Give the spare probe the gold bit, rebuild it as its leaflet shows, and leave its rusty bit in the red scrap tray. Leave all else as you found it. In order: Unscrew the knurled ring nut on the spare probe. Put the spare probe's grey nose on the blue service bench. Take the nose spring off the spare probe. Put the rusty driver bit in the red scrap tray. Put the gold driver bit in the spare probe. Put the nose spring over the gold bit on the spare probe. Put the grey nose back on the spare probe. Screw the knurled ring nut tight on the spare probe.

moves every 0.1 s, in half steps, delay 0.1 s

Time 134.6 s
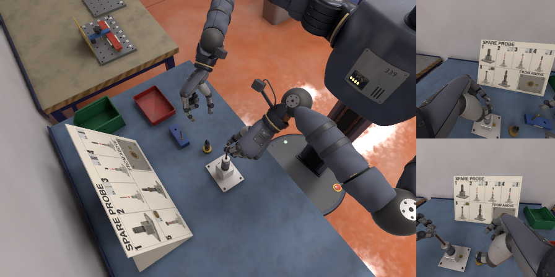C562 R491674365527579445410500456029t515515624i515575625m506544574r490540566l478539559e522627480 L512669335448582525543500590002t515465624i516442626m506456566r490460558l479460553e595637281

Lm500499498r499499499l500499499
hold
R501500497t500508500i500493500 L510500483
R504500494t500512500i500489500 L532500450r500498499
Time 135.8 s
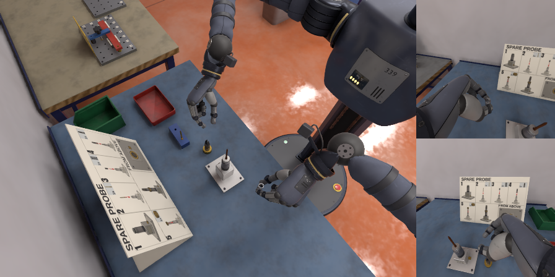C562 R497673356527579445410500456007t515531624i515563625m506544574r490540566l479539559e517626474 L534667302446580526543500590002t515465624i516442626m507455563r490457556l478458551e628638259

R531492459t500501500i499500500m500500501r500501500l500499500e474482463 L544500434503500501500
R529492460t500504499i500496499m500500499l500500499 L523500467
R527494461t500499500i500501500m500500501r500500501l500500501 L505500491
R527494461t500498501i500501501
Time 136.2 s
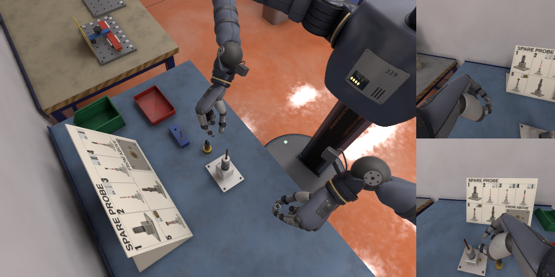C562 R503672348527579445410500456003t515534624i516561625m506544574r490541565l479539559e512623466 L542668290445579527543500590002t515465624i516442626m507455563r490457556l478458551e645637255

R521494468
R512496482
hold
hold
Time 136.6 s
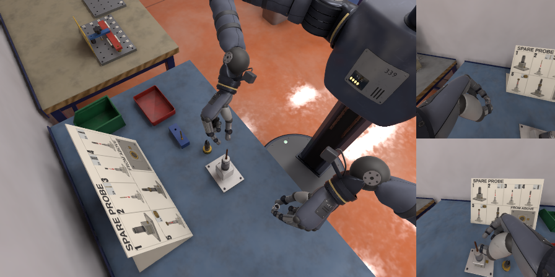C562 R508671342527579445410500456005t515532625i516562626m506544574r490540566l479539560e508621459 L541667290445579527543500590002t515465624i516442626m507455563r490457556l478458551e645637255

hold
hold
R505514491
R511528480
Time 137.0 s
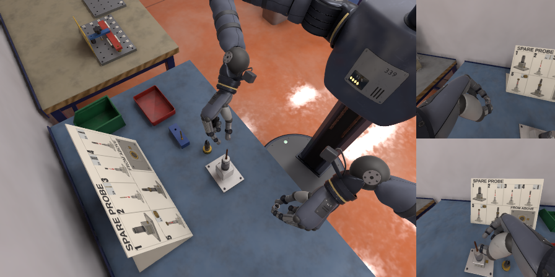C562 R507671342527579445410500456005t515532625i516562626m506544574r490540566l479539560e508621459 L541667291445579527543500590002t515465624i516442626m507455563r490457556l478458551e645637255

R512532478
R509528481
R507522486
R506516489
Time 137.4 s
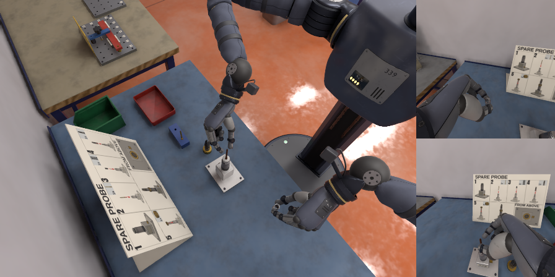C562 R510677337527579445410500456005t515532625i516562626m506544574r490540566l479539560e505623453 L541667290445579527543500590002t515465624i516442626m507455563r490457556l478458551e645637255

R504508494
hold
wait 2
R500500500498502501500t500506500i500495500
Rt500507500i500494500
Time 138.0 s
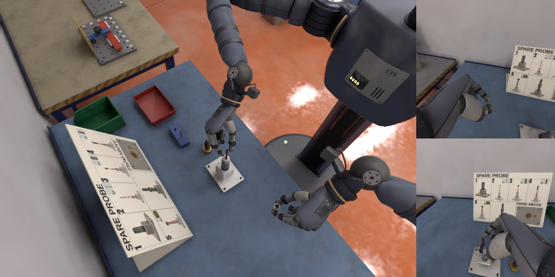C562 R510679336527579445410500456005t515532625i516562626m506544574r490540566l479539560e504624451 L541667290445579527543500590002t515465624i516442626m507455563r490457556l478458551e645637255

Rt500507500i501494500
Rt500507499i501493499
Rt500503499i501496499
Rt500504498m500500499r500500499l500500499
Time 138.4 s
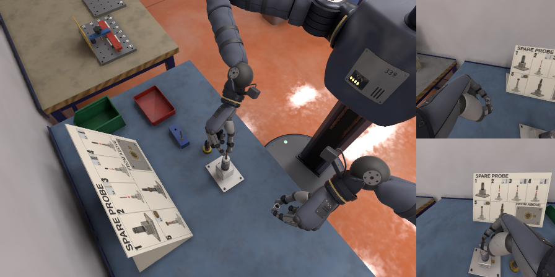C562 R510679336527578444410500457000t515539625i516556626m506544574r490540566l479539560e504625451 L541667290445579527543500590002t515465624i516442626m507455563r490457556l478458551e645637255

Rm500500497r500500498l500500498
R500494500r500500497
R503488501l500500498
R503486501
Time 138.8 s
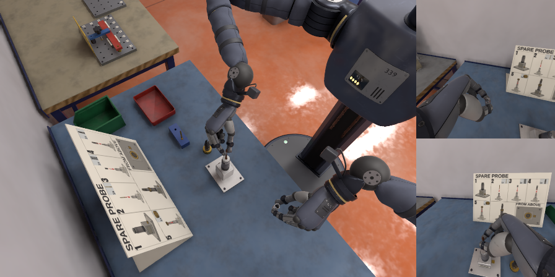C562 R510679336527578444410500457000t515539624i516556626m506544572r490540564l479539558e504625451 L541667290445579527543500590002t515465624i516442626m507455563r490457556l478458551e645637255

R500488500
R500492500
R500496500
hold
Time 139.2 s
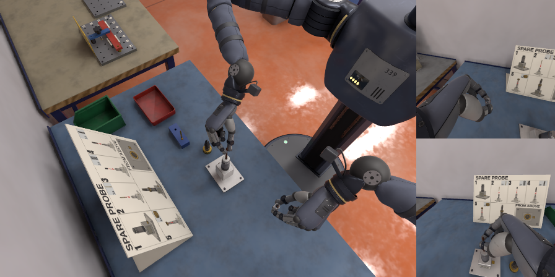C562 R510676336527578444410500457000t515539624i516556626m506544571r490540563l478539557e504624452 L541667290445579527543500590002t515465624i516442626m507455563r490457556l478458551e645637255

hold
R500486500
R500474500e502482504
R500468500
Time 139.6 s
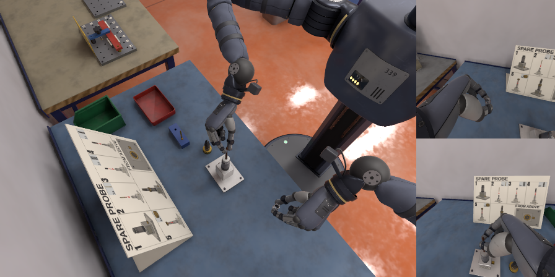C562 R510674336527578444410500457000t515539624i516556626m506544571r490540563l478539557e504623452 L541667290445579527543500590002t515465624i516442626m507455563r490457556l478458551e645637255

R497470503
R485478517t501504500m500500499
R470484532
R453494549503500501500
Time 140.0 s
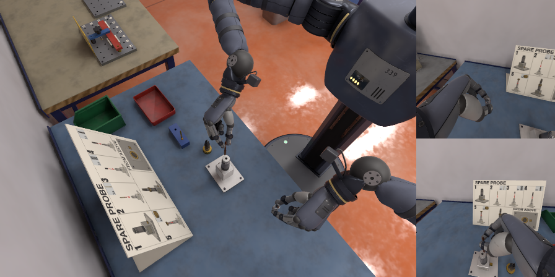C562 R508669339527579444410500457000t515539625i516556626m506544571r490540563l478539557e506620455 L541667290445579527543500590002t515465624i516442626m507455563r490457556l478458551e645637255

R440502564
R432504571503498501500
R429506575503498503500
R429506575505500502500
